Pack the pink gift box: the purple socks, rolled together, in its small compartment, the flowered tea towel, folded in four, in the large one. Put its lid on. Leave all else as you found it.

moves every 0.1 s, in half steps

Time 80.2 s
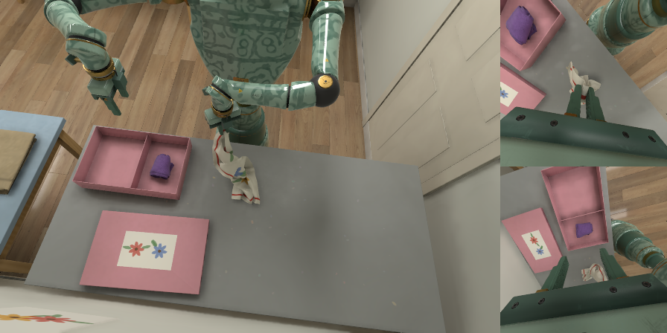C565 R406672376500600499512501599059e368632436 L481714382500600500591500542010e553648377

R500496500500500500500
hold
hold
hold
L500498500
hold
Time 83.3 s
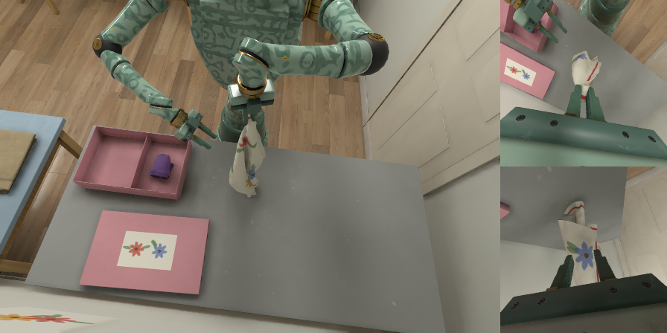C565 R470722374576557469538500593038e379677441 L502664361501600499597500522010e572617378

hold
hold
hold
hold
hold
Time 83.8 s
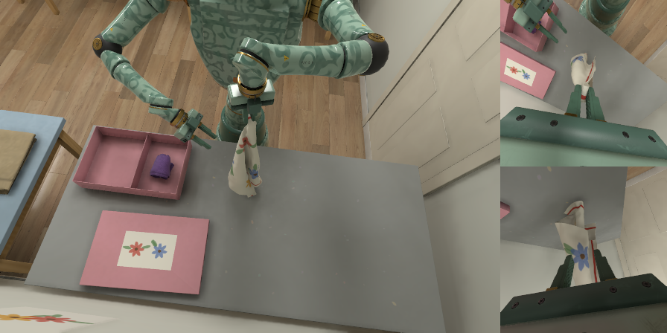C565 R470722374576557469538500593038e379677441 L502664361501600499597500522010e572617378

hold
hold
hold
hold
hold
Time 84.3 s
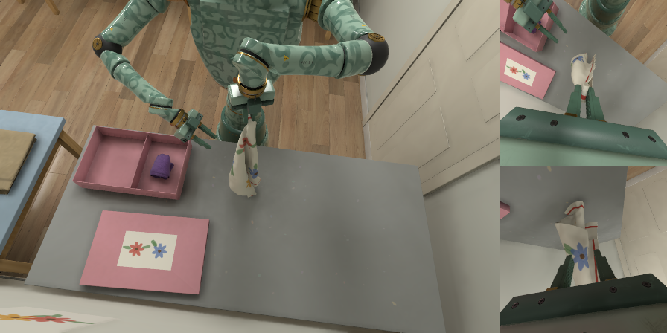C565 R470722374576557469538500593038e379677441 L502664361501600499597500522010e572617378

hold
hold
hold
hold
hold
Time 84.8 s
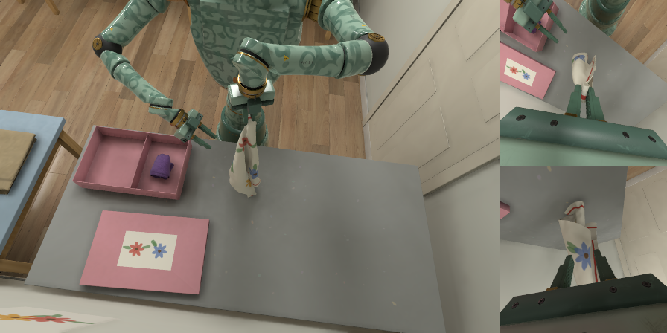C565 R470722374576557469538500593038e379677441 L502664361501600499597500522010e572617378

hold
hold
hold
hold
hold
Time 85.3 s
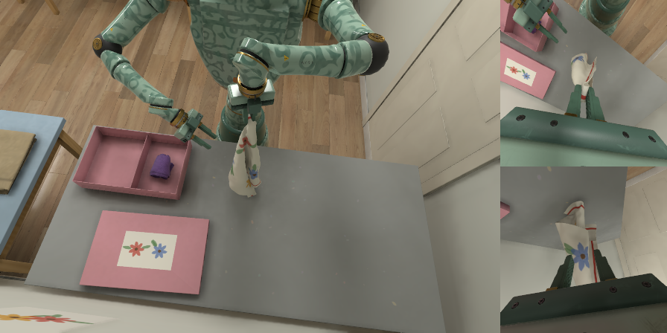C565 R470722374576557469538500593038e379677441 L502664361501600499597500522010e572617378

hold
hold
hold
hold
hold
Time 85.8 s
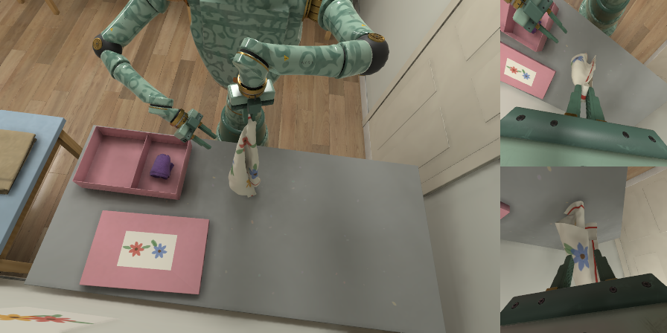C565 R470722374576557469538500593038e379677441 L502664361501600499597500522010e572617378

hold
hold
hold
hold
hold
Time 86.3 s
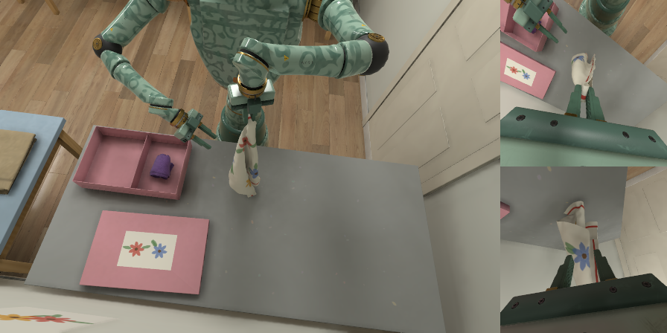C565 R470722374576557469538500593038e379677441 L502664361501600499597500522010e572617378

hold
hold
hold
hold
hold
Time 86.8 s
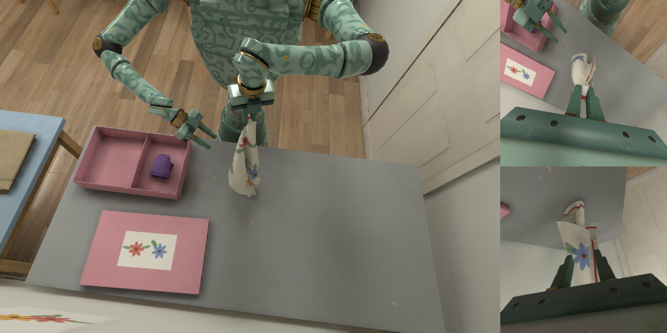C565 R470722374576557469538500593038e379677441 L502664361501600499597500522010e572617378

hold
hold
hold
hold
hold
L502478501502472501500
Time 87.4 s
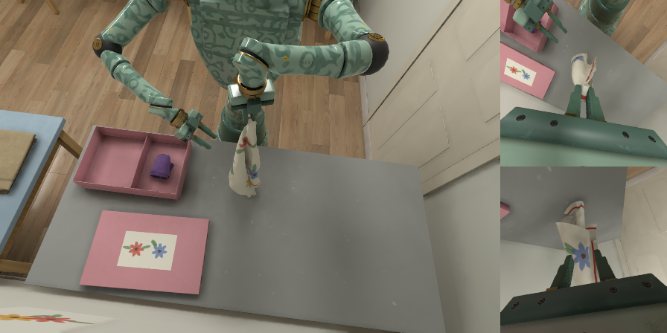C565 R470722374576557469538500593038e379677441 L502664361501600500597500524010e572617378

L500458503502442501500
L499450502500428500500
L499458502500428500500
L499470502502428501500
L502482501502430501500
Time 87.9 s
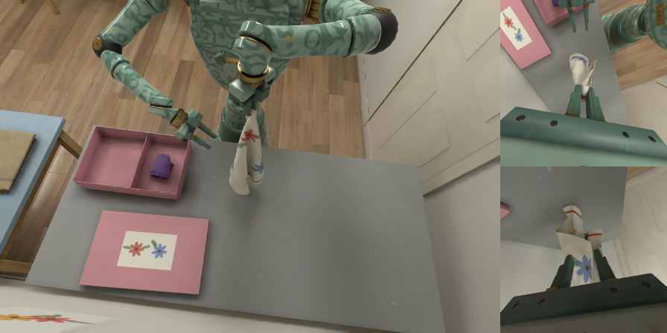C565 R470722374576557469538500593038e379677441 L502654361500600500563500578010e571604382

L502490501500430500500
L499492502500428500500
L499492502500428500500
L499494502502430501500
L500496500502430501500
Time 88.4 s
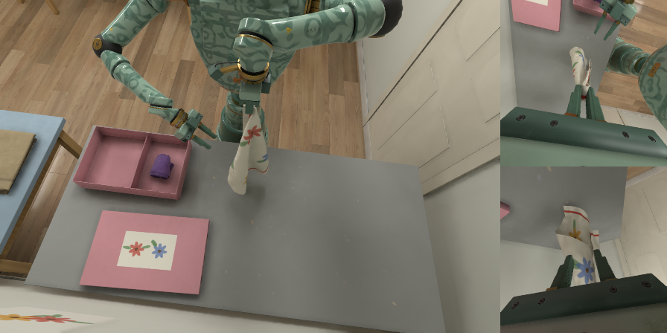C565 R470722374576557469538500593038e379677441 L502653361500600500504500600010e570596386

L500496500502428501500
L500496500500428500500
L500496503500434500500
L500498503500458500500
hold
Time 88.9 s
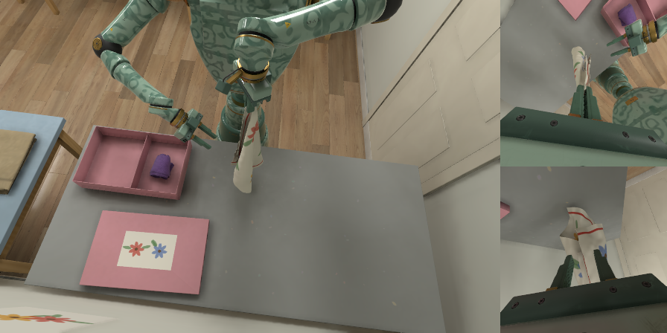C565 R470722374576557469538500593038e379677441 L502652361500600500453500588003e568590389

L500498500500498500500
L500498500
hold
hold
hold
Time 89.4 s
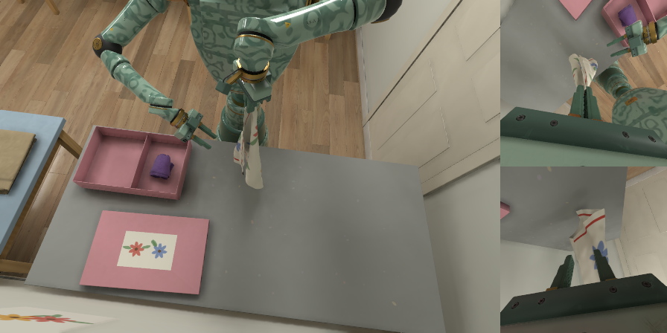C565 R470722374576557469538500593038e379677441 L502652361500600500453500588003e568590390

hold
hold
hold
hold
hold
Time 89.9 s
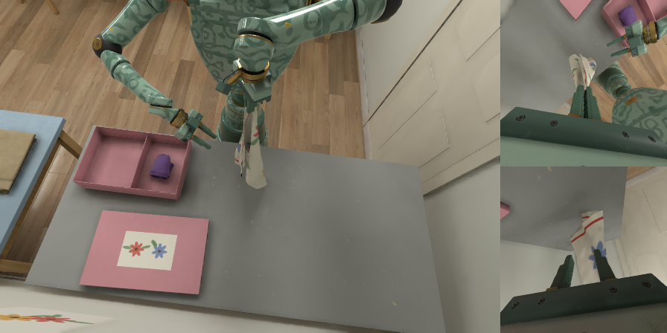C565 R470722374576557469538500593038e379677441 L502652361500600500454500589003e568590390

hold
hold
hold
hold
hold
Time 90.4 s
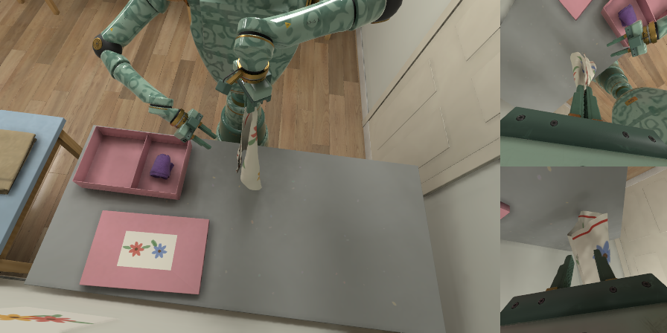C565 R470722374576557469538500593038e379677441 L502652361500600500454500589003e568590390

hold
hold
hold
hold
hold
